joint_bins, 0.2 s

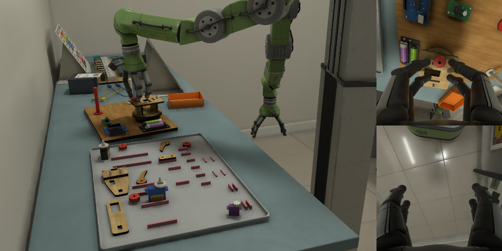R joints 92 -14 25 45 162 66 62, 71 -458 601, 0 0 -100, 99 13 0, 126, tips 18 -74 147, 18 74 147, -18 74 147, -18 -74 147. L joints -20 34 25 39 141 124 -73, 592 -16 931, -7 -6 -100, 64 -77 0, 34, tips 19 25 147, 18 -25 147, -18 -24 147, -18 24 147. Torso joints 789. Base. Camera 314 1284 1314, 8 -93 -36, -100 -7 -3

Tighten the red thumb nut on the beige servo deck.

128 128 128 128 128 128 128 255 128 128 128 128 128 128 128 128 128 128 128 128 129 128 118 143 134 123 218 69 128 128 128 128 128 128 128 128 128 128 128 128 128 128 128 128
